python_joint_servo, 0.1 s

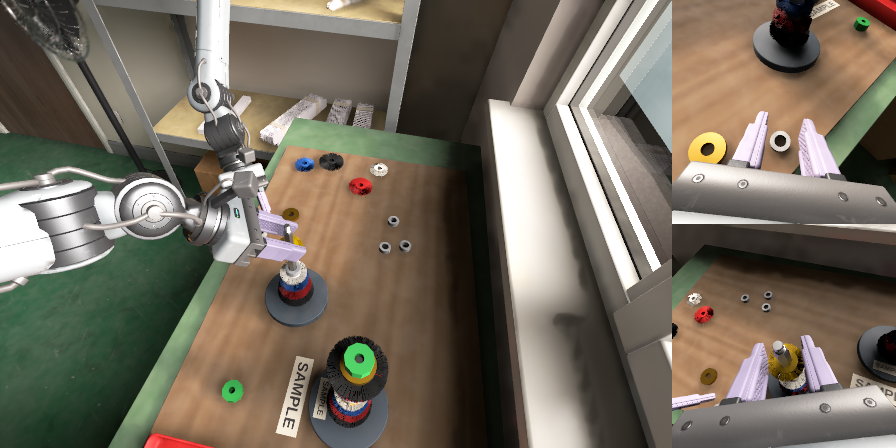R joints 18 35 -90 101 23 -31 -144, 340 1 197, 58 50 -64, 66 -75 0, 40. L joints -11 33 -73 77 28 3 -155, 191 108 53, 59 -49 -64, -64 -77 0, 38. Torso joints 724. Base. Camera 516 -263 615, -23 60 -77, 92 38 2
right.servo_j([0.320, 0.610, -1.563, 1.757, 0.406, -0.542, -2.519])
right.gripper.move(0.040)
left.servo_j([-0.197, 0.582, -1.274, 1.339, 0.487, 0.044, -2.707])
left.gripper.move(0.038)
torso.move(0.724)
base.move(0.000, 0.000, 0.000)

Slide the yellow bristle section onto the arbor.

right.servo_j([0.302, 0.554, -1.571, 1.613, 0.412, -0.454, -2.497])
right.gripper.move(0.030)
left.servo_j([-0.186, 0.543, -1.272, 1.258, 0.481, 0.081, -2.692])
